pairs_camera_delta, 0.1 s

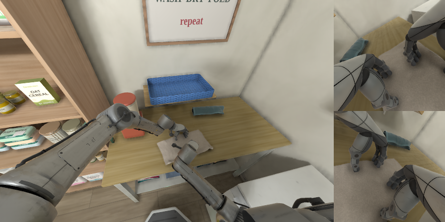R 147 279 779, -7 66 75, 63 -55 55, 59, tips 12 13 134, 25 89 135, 6 89 135, -11 89 131. L 108 205 855, 7 79 61, -92 29 -27, 59, tips 12 -13 134, 25 -88 135, 7 -89 135, -11 -89 131. Base. Camera 756, 0 -73 -69

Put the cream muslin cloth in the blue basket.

R: position x=+0 y=+5 z=+4 rotation rx=+0.5 ry=-0.1 rz=+0.0 grip=+1 thumb thumb_x=+0 thumb_y=+0 thumb_z=+0 index index_x=+0 index_y=-1 index_z=+0 middle middle_x=+0 middle_y=+0 middle_z=+0 ring ring_x=+0 ring_y=+0 ring_z=+0 | L: position x=+0 y=+6 z=+4 rotation rx=+0.1 ry=-0.1 rz=+0.0 grip=+1 thumb thumb_x=+0 thumb_y=+0 thumb_z=+0 index index_x=+0 index_y=+1 index_z=+0 middle middle_x=+0 middle_y=+0 middle_z=+0 ring ring_x=+0 ring_y=+0 ring_z=+0 | base forward=+0 left=+0 turn_left=+0.0
